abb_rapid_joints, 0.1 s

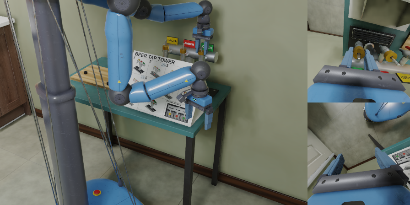R joints 41 -10 125 0 -113 -41, 290 -401 186, 1 -1 -100, 0 100 -1, 94. L joints -24 60 33 0 -93 45, 673 -52 281, -1 0 -100, -35 94 0, 34. Torso joints 771. Base. Camera -616 -1202 969, 55 66 -50, 76 -64 -1
T_ROB_R: MoveAbsJ [41.4,-10.4,124.9,0.0,-113.5,-41.5], vmax, fine, tool0;
T_ROB_R: g_MoveTo 94.0;
T_ROB_L: MoveAbsJ [-24.3,60.2,32.5,0.0,-93.0,44.6], vmax, fine, tool0;
T_ROB_L: g_MoveTo 34.3;
Set_torso [770.9];
Set_base [0.0,0.0,0.0];

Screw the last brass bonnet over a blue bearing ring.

T_ROB_R: MoveAbsJ [41.4,-10.3,124.9,0.0,-113.5,-41.4], vmax, fine, tool0;
T_ROB_L: MoveAbsJ [-24.3,60.0,32.6,-0.4,-92.7,54.5], vmax, fine, tool0;
T_ROB_L: g_MoveTo 24.6;
Set_base [-0.1,-0.2,0.0];
